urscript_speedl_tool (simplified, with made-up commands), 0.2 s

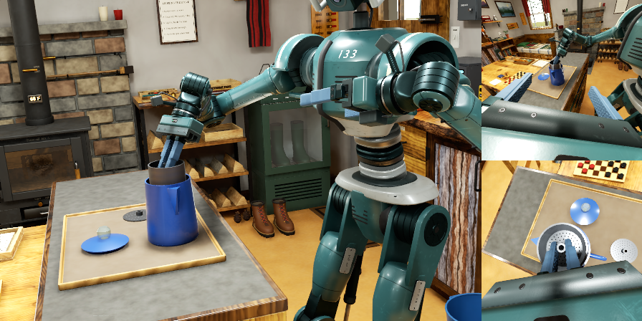R -200 333 1293, -37 84 -40, -73 0 68, 15. L 150 165 995, -66 21 72, 75 32 59, 110. Base. Camera 525, -2 25 97, 100 7 0

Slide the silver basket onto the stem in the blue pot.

right: speedl(in_tool([-0.059, -0.001, 0.092, 0.00, 0.00, 0.00]), a=5)
right: rq_move(254)
left: speedl(in_tool([0.000, 0.000, 0.000, 0.00, 0.00, 0.00]), a=5)
left: rq_move(0)
set_base([0.000, 0.000, 0.00])
